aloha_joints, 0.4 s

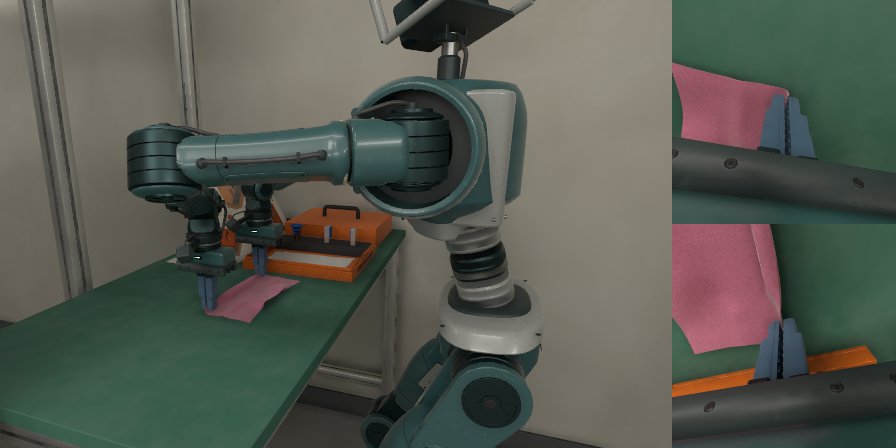R joints 82 30 -101 93 82 -75 -23, 465 -110 21, 0 1 -100, 100 -3 0, 2. L joints 88 26 -109 91 -92 70 -26, 471 98 19, 0 0 -100, 100 -3 0, 2. Torso joints 396. Base. Camera -37 785 389, 31 -92 -24, -95 -32 0
[1.530, 0.446, -1.908, 1.581, -1.614, 1.219, -0.448, 0.02, 1.428, 0.522, -1.764, 1.628, 1.432, -1.307, -0.405, 0.02, 0.396, 0.000, 0.000, 0.000]

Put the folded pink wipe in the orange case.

[1.550, 0.453, -1.896, 1.596, -1.601, 1.239, -0.446, 0.00, 1.446, 0.528, -1.751, 1.642, 1.446, -1.329, -0.402, 0.00, 0.396, 0.000, 0.000, 0.000]
